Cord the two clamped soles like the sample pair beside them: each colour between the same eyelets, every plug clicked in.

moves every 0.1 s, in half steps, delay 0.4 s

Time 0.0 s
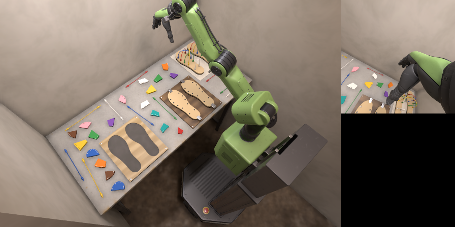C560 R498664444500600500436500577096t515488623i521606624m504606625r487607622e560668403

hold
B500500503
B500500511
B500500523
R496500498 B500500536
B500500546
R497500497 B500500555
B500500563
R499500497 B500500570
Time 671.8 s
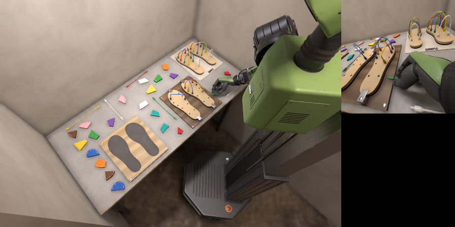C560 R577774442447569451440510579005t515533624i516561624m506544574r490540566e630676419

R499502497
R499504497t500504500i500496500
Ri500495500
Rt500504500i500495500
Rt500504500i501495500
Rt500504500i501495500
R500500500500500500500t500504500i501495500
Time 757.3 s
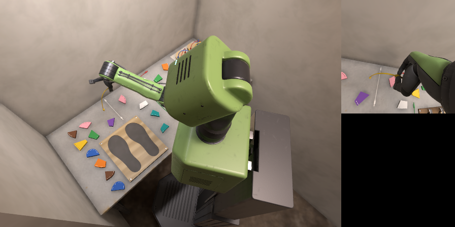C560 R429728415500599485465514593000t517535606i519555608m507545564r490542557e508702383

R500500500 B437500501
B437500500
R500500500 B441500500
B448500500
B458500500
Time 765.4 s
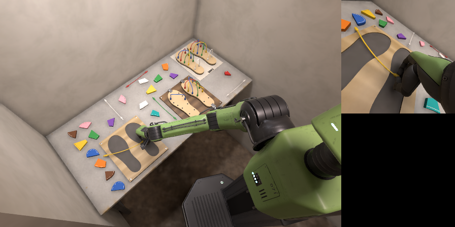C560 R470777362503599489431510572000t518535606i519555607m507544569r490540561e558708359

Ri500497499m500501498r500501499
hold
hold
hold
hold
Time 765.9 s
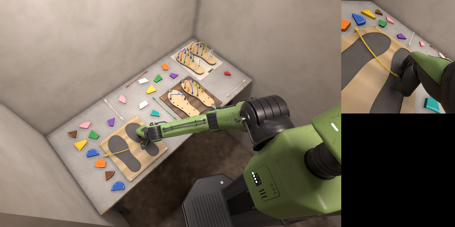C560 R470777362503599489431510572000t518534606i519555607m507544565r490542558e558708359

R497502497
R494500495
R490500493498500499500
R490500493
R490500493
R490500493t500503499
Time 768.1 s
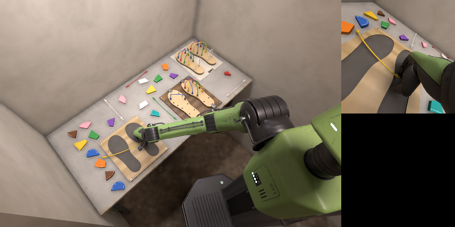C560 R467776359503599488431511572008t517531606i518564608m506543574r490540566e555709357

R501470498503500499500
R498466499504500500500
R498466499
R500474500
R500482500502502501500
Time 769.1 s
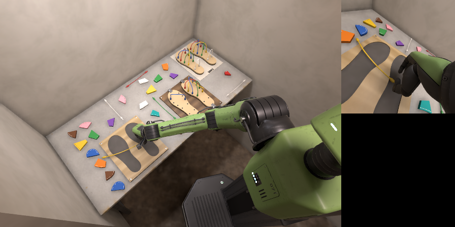C560 R467766360503600491432509572008t517531606i518564608m506543574r490540566e556708360

Rt501497504i499504506
Rt500486514i497517515
Rt502470518i497532517
Rt499467513i499536509
Rt498471504
Rt497484499
Rt498492498
hold
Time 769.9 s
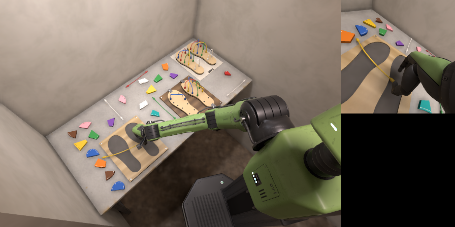C560 R467766359503600491431509572041t518510623i514589626m506544574r490540566e556708360

Ri500501500
hold
hold
R512490512503506499500t500509501i500496501
R527480528505512498500t500517501i500489501
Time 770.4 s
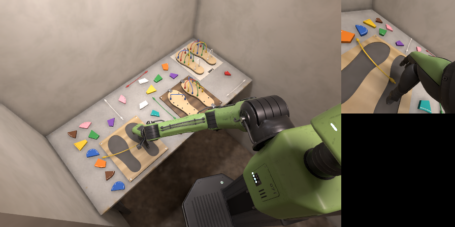C560 R467766359503600491431509572072t515488623i515606624m506544574r490540566e556708360

R544476543507518499500t500516501i500488501
R557478553507524499500t500513501i500490500
R566484557508526502500t500514500i500490499
R569490556507526503500t500514500i500489500
R571496557507528503500t500512500i500488500
R571500555507528503500t500510500i500487500
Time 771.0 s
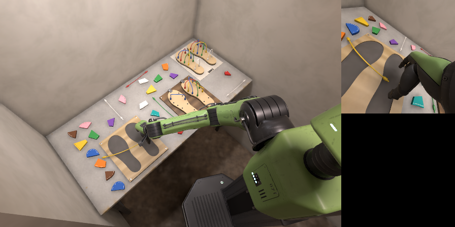C560 R474762366503600494439506579050t515503624i515593626m506544574r490540566e562704367

R569502552508526502500t500508500i500488500
R563500549508522502500t500508500i500488500
R553498542508520502500t500499500i500498500
R542498533506516501500t500505499i500494499m500500498r500500499
R527498522504512500500t500504500i500495500m500500501r500500501
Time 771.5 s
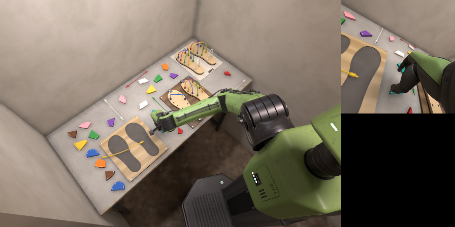C560 R492761382499600501461499592024t515521625i515575625m506544574r490540566e573695380

R516498514505508498500t500504500i500495500m500500501r500500501
R508498506t500499500i500501500m500500501r500500501
Rt500505499i500495499m500500499r500500499
R500500500t500502500i500499500m500500499
Rt500504499i500496499
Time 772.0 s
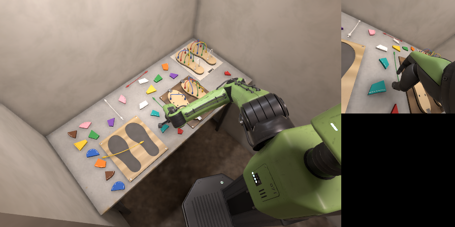C560 R504760391498600507475493597011t515528624i515565625m506543574r490540566e578689386

Rt500505499i500494499m500500497r500500497 B500500501
Rt500499500i500501500m500500501r500500501 B500500505
Rr500500501 B500500513
Ri499505501 B500500523
R499500497 B500500533
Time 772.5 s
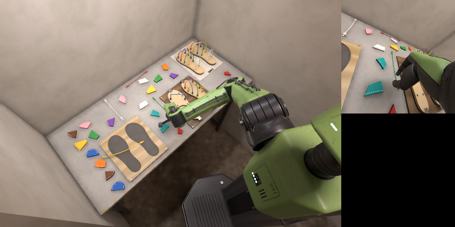C560 R504760392499600508476492597006t515531624i516562625m506543573r490540565e578689386

B500500542
B500500550
R498500499 B500500558
B500500564
R499500497500498500500 B500500570
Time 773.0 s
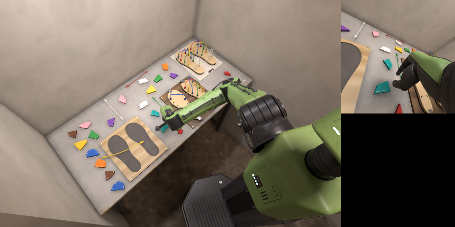C560 R496760384499600508469492595009t515530624i515564625m506544574r490540566e568689383

B500500574
B500500578
B500500581
B500500583
B500500584
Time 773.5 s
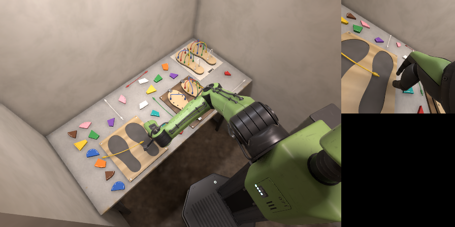C560 R476760358497600507447493585009t515530624i515564625m506544574r490540566e545689373

B500500582
B500500580
B500500577
B500500573
B500500568
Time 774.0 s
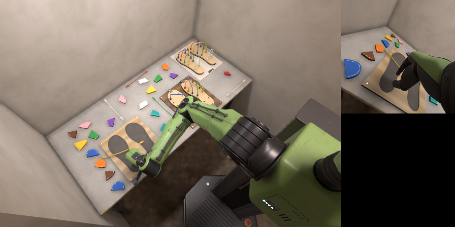C560 R460760319495600506424492565009t515530624i515564625m506544574r490540566e521689354

B500500561
B500500554
B500500546
B500500538
B500500529
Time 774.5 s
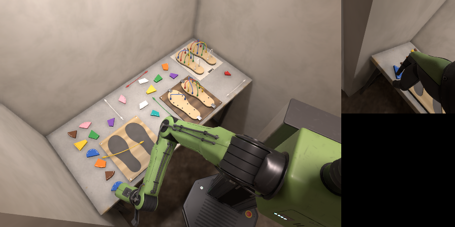C560 R456760280494600504409492542009t515530624i515564625m506544574r490540566e506689332

R501500503 B500500520
B500500510
R499500502500502500500
R499500502
hold
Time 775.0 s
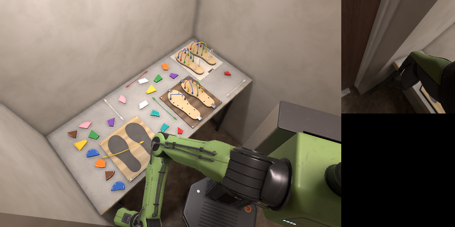C560 R458760260493600503404492528009t515530624i515564625m506544574r490540566e501689320

hold
R498500504500502500500i500499500
R486498520500508504500t500502500i500497500
R473498540500514509500t500507499i501493498m500500497r500500498
R460496563500522515500t500501500i500498500m500500499r500500501
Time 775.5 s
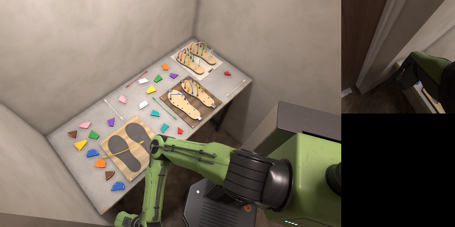C560 R458760259493600504404492528009t515530624i515564625m506544574r490540566e500689319

R451494581500528520500i500501500m500500501r500500501
R451494592501530522500m500500502r500500501
R454494595501530522500m500500501
R457492597501530522500i500501500
R461492599500530524500
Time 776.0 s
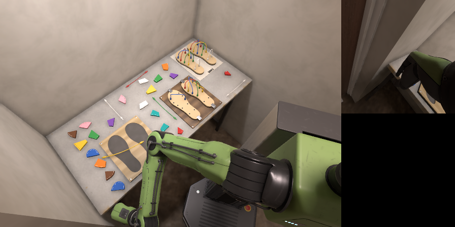C560 R450760272483598505411483542004t515533624i516560625m506543573r490540566e497683323

R463496600500530524500
R463498600498530523500
R464502598498530523500
R464506598496530522500
R468516598494532522500
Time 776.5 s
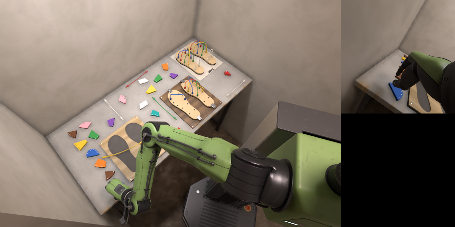C560 R438759298466593512431467565006t515531624i516562625m506543575r490540566e494675328

R473522596493532519500
R482530582493530515500
R489532567493526510500
R496526547495518506500
R500518529497512503500
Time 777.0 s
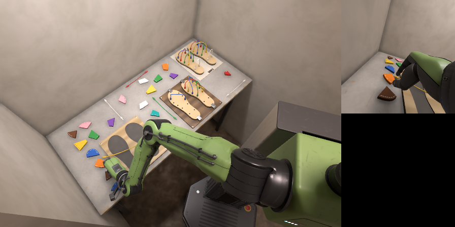C560 R428762324452586520460459582006t515531624i516562625m506543575r490540566e496677329

R500512513
R502506505
R502502501500502500500
hold
hold
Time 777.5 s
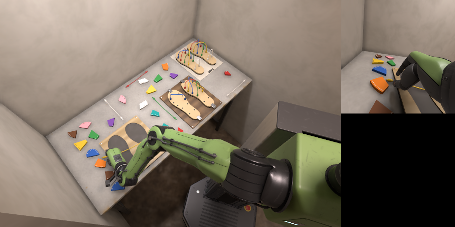C560 R427768336451584523475461589006t515531624i516562625m506543575r490540566e499683325

hold
hold
hold
R500498500
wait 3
R493504501501500498500t500501500i500499500
R487510500503500495500t500506499i500495499m500500498r500500498
R487512499503500493500t500501500i500499500m500500499r500500499
R490510498503500493500t500505499i500496499m500500499r500500499
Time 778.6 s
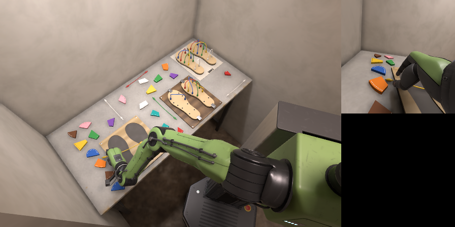C560 R427768336451584524476461589006t515531624i516562625m506543575r490540566e499683325

R494506499503500495500t500499500i500501500m500500501r500500501
R497504501t500504499i500496499m500500499r500500499
Rt501506498i501493498m500500497r500500497
Ri501493498
Rt499495502i499505502m500500502r500500502
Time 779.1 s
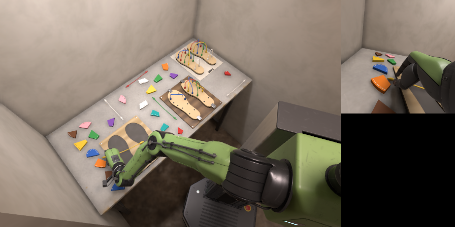C560 R424771336456586526474460588001t515535623i516559625m506543573r490540565e498686321

Rm500500502
Rt499494502i499507502m500500502
R500504504500500500500m500500501
R500508509498500499500
R498512508496500498500
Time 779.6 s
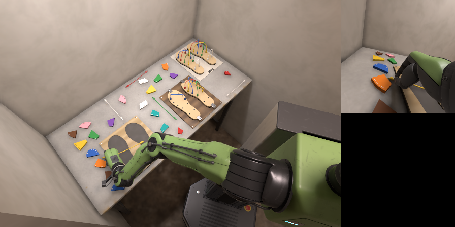C560 R424771336456586526474460588000t515537623i516556624m507543572r490540564e498687320

R497514507496502498500
R497512505
R498508504499500497500
R499504502
Rt500498501
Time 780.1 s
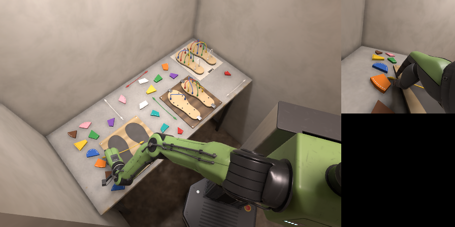C560 R424773338457587524474462589004t515533624i516561625m507543574r490540566e499688319

hold
Rt499502501i500496500
Rt499503500i500495500
Rt499503500
Rt499503500i500495500
R499500502i501495500
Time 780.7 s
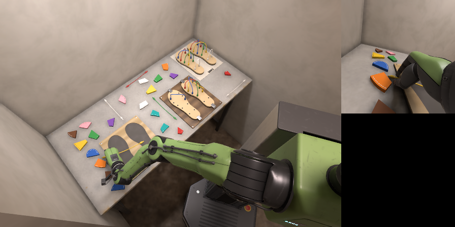C560 R424774338458588524474463589002t516536624i516561625m507543574r490540566e499689318

Rt499503501i500499500
Rt499504500
Rt499506500
Rt499506499
Rt500503500i501495499
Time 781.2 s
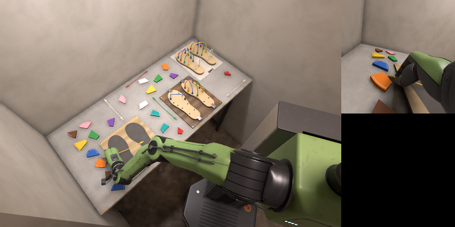C560 R423774338458588524474463589000t516539625i516555626m507543574r490540566e499689317

Rt500505498i502489497m500500499r500500499
Rt500507497i502487496m500500497r500500497
Ri502487496
Rm500500497r500500497
Rt500506498i502491498m500500497r500500497
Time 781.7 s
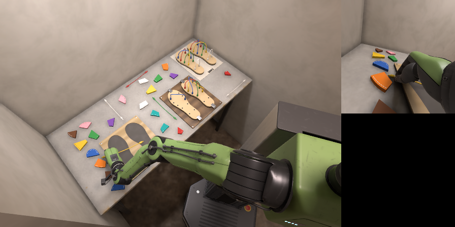C560 R423775338458588524474463589000t515543625i516559627m507543574r490540566e499689317

Rm500500497
Ri501491497r500501498
Rt500508497i501491497m500500498
Rt499509497i501490497r500501499
Rt500507498i501491498m500501498r500501499
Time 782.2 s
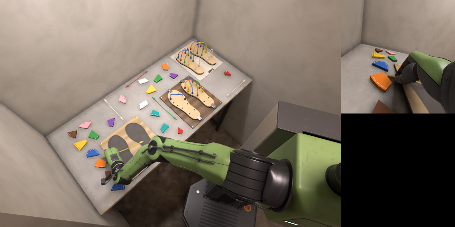C560 R423774339458588524474463589000t516541625i516557627m507544569r490540561e499689318

R500492500501500503500t500508498
R500482500503500503500t500509497i502490497
R499460502507496508500t500510497r500500499
R502440505509494513500t499509498i501492498
R511422505512492517500t499508498m500499501r500500501
